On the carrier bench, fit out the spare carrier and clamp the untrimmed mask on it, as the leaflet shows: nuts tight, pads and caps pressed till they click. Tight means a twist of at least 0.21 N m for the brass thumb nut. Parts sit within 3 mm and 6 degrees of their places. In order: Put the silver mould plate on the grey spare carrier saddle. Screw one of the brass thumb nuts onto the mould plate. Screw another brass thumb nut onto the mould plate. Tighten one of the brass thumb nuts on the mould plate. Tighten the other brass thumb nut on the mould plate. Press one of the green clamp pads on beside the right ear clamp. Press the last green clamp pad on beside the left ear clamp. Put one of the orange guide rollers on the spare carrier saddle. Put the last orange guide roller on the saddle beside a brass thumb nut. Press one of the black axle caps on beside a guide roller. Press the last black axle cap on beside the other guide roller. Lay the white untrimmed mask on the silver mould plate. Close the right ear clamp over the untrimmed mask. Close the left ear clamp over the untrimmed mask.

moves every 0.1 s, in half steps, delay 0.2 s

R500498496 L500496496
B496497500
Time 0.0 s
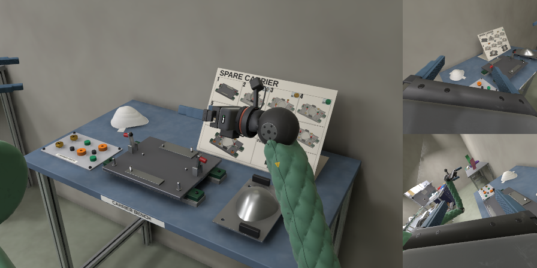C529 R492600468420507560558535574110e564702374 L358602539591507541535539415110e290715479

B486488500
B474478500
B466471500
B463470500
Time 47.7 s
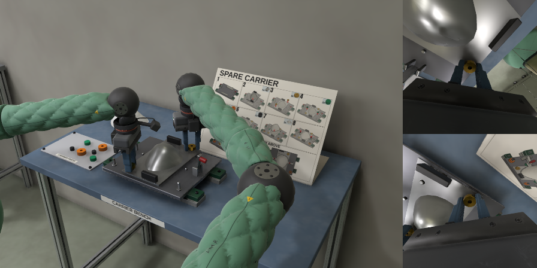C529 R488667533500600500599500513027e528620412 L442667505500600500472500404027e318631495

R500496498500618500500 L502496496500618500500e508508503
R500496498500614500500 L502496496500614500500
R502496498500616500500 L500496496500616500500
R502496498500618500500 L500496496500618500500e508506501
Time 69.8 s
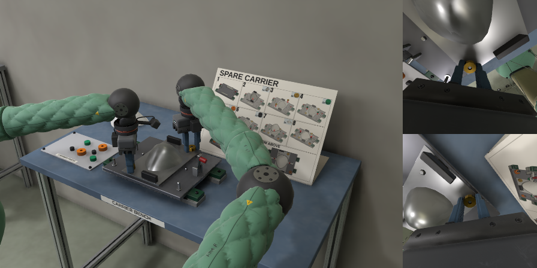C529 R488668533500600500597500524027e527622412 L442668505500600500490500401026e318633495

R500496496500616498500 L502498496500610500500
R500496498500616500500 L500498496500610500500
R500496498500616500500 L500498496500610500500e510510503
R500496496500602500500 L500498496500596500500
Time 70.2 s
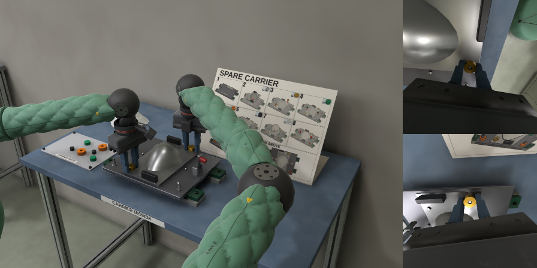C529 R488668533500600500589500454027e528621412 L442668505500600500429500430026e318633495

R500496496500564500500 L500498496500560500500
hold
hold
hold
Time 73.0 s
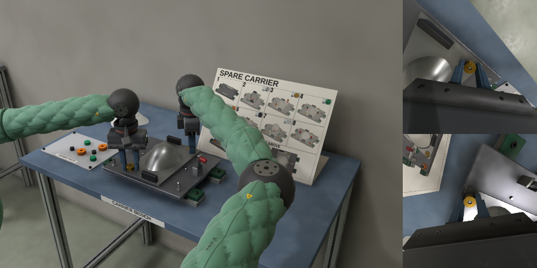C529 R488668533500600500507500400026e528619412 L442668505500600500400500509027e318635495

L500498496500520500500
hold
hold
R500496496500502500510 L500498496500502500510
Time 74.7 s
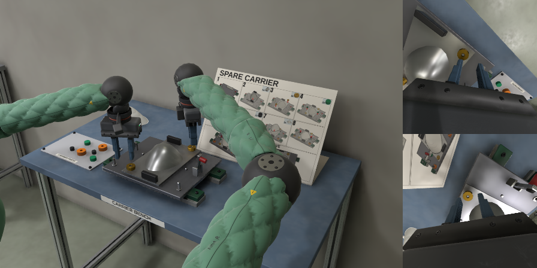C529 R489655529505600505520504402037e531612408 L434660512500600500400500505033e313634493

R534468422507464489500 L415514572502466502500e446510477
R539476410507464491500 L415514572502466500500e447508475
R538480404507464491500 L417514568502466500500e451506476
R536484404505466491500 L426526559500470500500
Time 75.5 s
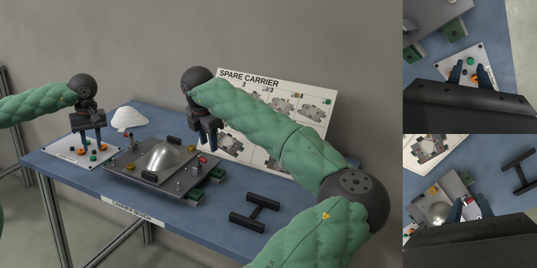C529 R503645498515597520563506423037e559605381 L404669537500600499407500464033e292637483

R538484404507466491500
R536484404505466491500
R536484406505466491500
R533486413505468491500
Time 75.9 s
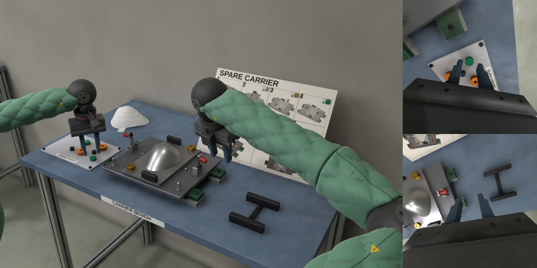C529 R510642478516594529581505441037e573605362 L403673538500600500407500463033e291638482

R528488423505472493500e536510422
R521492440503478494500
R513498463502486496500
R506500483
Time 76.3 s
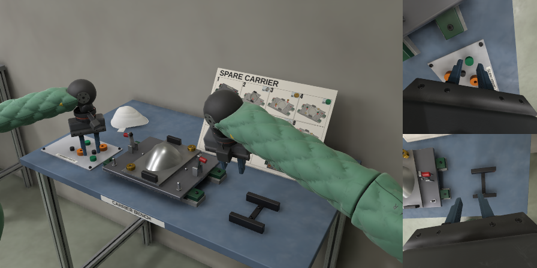C529 R517640461514592536592501461037e582607343 L403673538500600500407500463033e291638482

hold
hold
hold
L500502496
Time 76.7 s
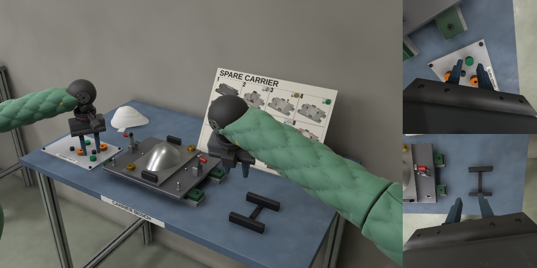C529 R518640458514592537593500464037e585607337 L403673538500600499407500463033e291638482

L502512498
L502518498
L502518498
L500514498
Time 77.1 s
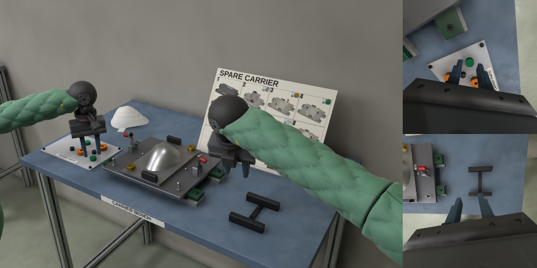C529 R518640458514592537593500464037e585607337 L403675538500600500407500463033e291639482

L500508498
hold
hold
L500496498502500500482
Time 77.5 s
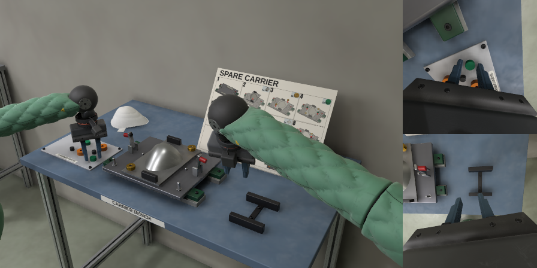C529 R518640458514592537593500464037e585607337 L403679538500600500407500463033e291640482

hold
hold
hold
hold
hold
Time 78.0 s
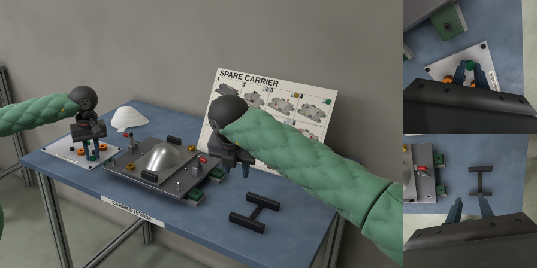C529 R518640458514592537593500464037e585607337 L403679538500600500407500463020e291640482

L500496496500500500493
L500496496500500500504
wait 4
L500478498500496500500
L502458498500494500500
L507432495500490500500
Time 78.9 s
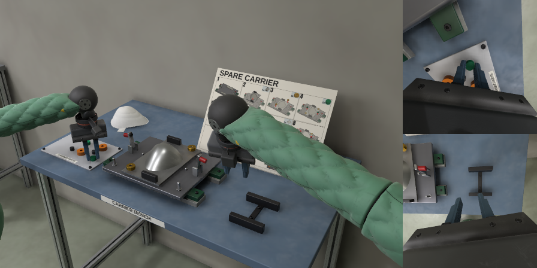C529 R518640458514592537593500464037e585607337 L403677538500600500407500462020e291639482

Re499508510 L513414492500484500500e528476516
L528404487500480500500
L549406480500478500500
L572424471500478502500
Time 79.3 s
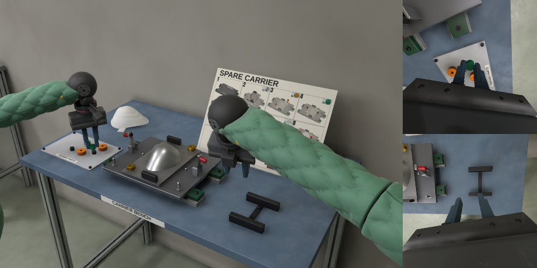C529 R518640458514592537593500464037e585607337 L405665537500600500411500455020e293637483

L587446464500478502500
R500498498 L595468461500480500500
L600482460500482500500e583490532
L602490458500482500500
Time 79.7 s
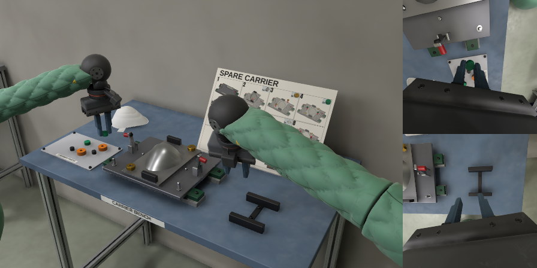C529 R518640458514592537593500464037e585608337 L422650531499600500420499440020e308631491

L604490458502482500500e587476527
L604492458502482498500e588466523
L602490458500484498500e592474521
L602490458500484498500e596488520
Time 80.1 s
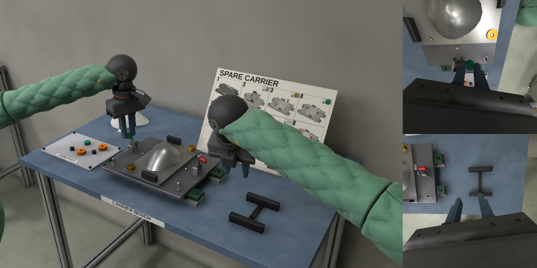C529 R518640459514592537593500464037e585607337 L444649523499600500428500430020e325626496

L604492458500482500500e606494519
L604494458500482500500e605494515
L600500460500482500500e601496510
R499498496 L598518460500482498500e596508508
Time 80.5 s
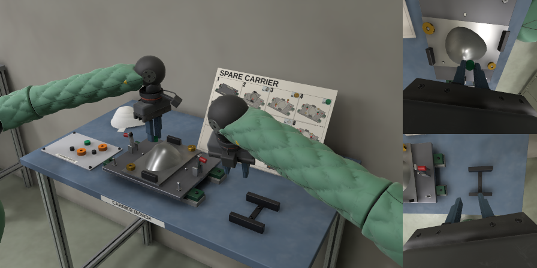C529 R518640459514592537593500464037e585607338 L465648515499600500438499422020e343622500

L587540464502482498500e588516505
L559562475
L536570484500496500500
L513556494
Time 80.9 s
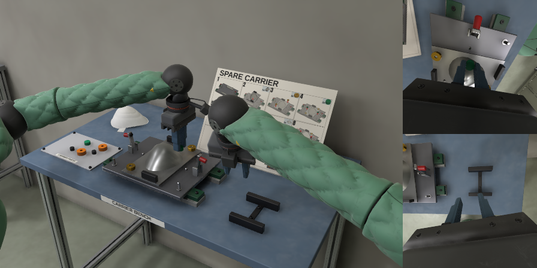C529 R518641458514592537593500464037e584607338 L481654509499600500446500416020e356623500

L502540496
L498520498
hold
hold
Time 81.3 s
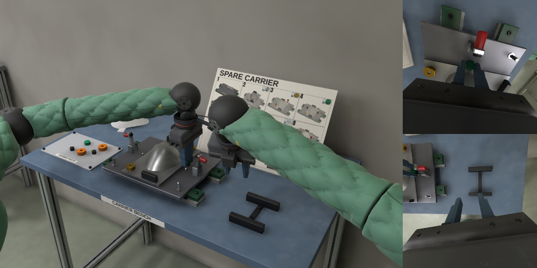C529 R518640458514592537593500464037e584608337 L484666508499600500447500415020e360628501

hold
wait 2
L496498500
hold
L498498498
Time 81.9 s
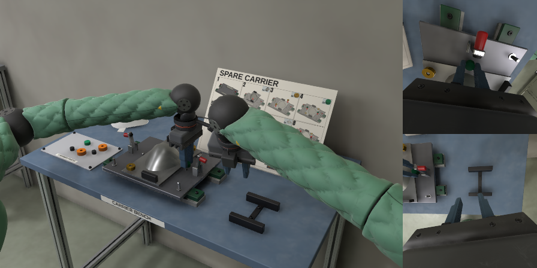C529 R518640458514592537593500464037e584608337 L484666508499600500447500415021e359629501

hold
hold
L498498498
L498500498
L498504498
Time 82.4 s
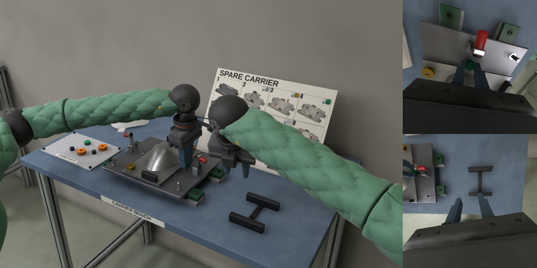C529 R518640458514592537593500464037e584608337 L484666508499600500447500415021e359629501

L498506498
L498506498
L500506498
L500506498
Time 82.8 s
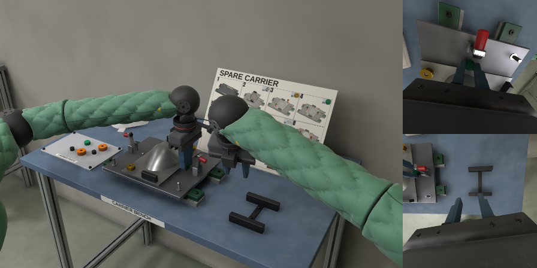C529 R518640458514592537593500464037e584608337 L484668508499600500447500415021e359630501

L500506498
hold
L500506498
hold
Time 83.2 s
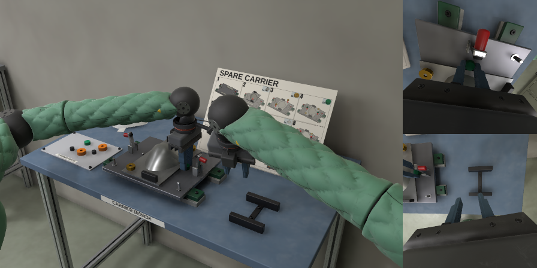C529 R518640458514592537593500464037e584608337 L484668508500600500447500415021e359630501

hold
L500502498
L498492498
L498496498
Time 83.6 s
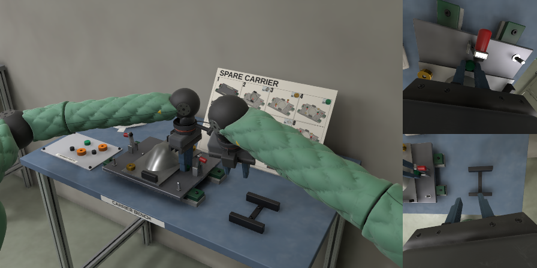C529 R518641458514592537593500464037e584608337 L484669508499600500447499415021e359631501

L498498498
L500500498
hold
hold
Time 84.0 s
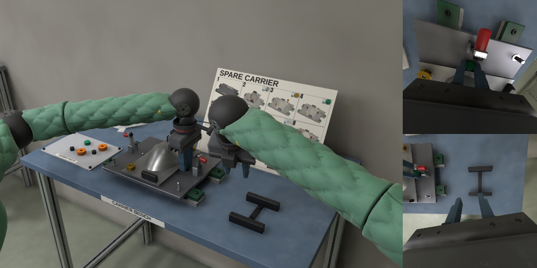C529 R518640458514592537593500464037e584608337 L484669508500600500447500415021e359631501

hold
L498504498
L498508498
L498512498
L498516498
hold
L500514498
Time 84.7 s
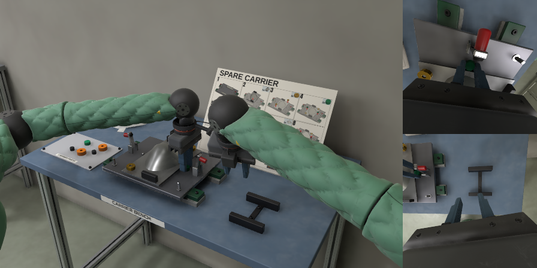C529 R518640458514592537593500464037e584608337 L484670508500600500447500415021e359631501

hold
L500514498500500500500
hold
L498508498
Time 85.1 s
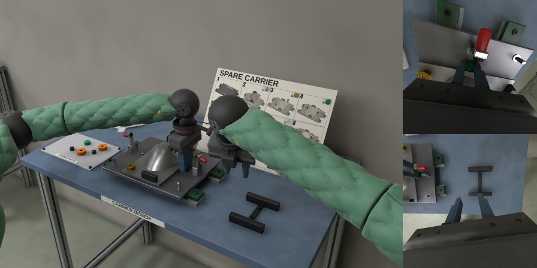C529 R518640458514592537593500464037e584608338 L484670508500600500447500415021e359631501

L498502498500500500511
L500500498
hold
L498494498
L496490498
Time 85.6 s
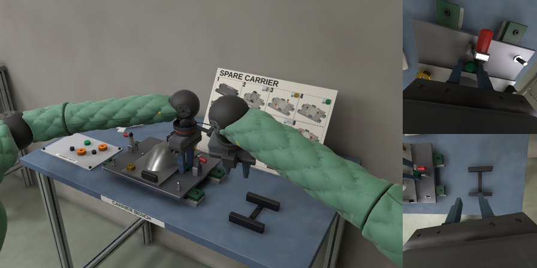C529 R518641458514592537593500464037e584608337 L484671508500600500447500415032e359631501

L498478498
L498460500
L489436505
L476420511
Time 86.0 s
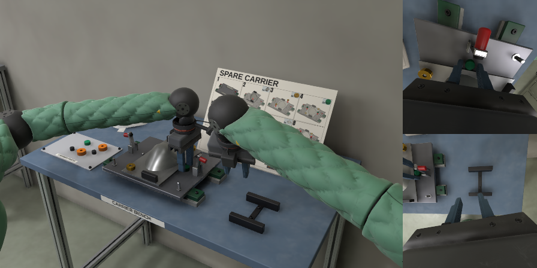C529 R518640458514592537593500464037e584608337 L484667508500600500447500415032e359630501

L455418523e478468497
L437428537e460474497
L419452549e444486495
L411476553
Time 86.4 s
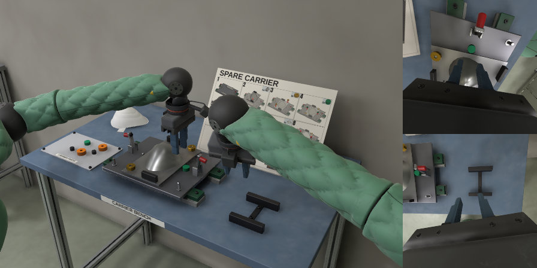C529 R518640458514592537593500464037e585607337 L475651513500600500447500415032e352623500

L404490557
L406492557
L407494555
L407496555
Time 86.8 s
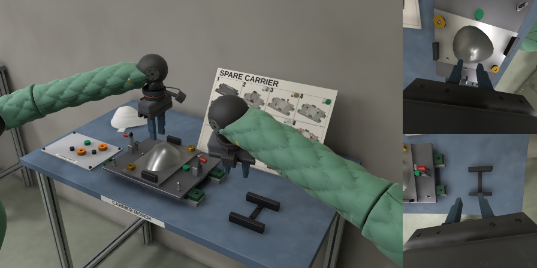C529 R518640458514592537593500464037e584608337 L457648525500600500447500415032e337623499

L409494555
L409494555e449502488
L407494555
L407494553
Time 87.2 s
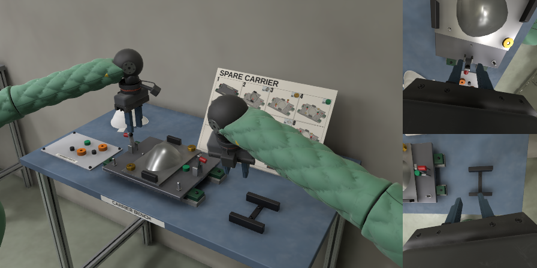C529 R518640458514592537593500464037e584608337 L440648535500600500447500415032e325625496

L407496555
L408494557
L409496555
L407498555
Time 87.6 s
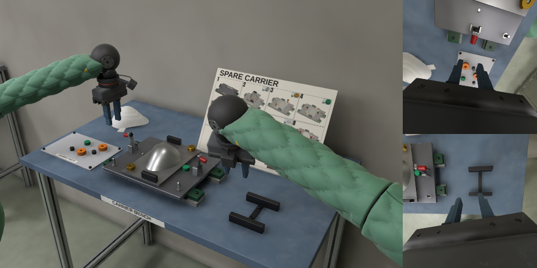C529 R518640458514592537593500464037e585607337 L418648549500600500447500415032e310626491

L409510553e465510486
L413528550e471510488
L430554542
L448574532
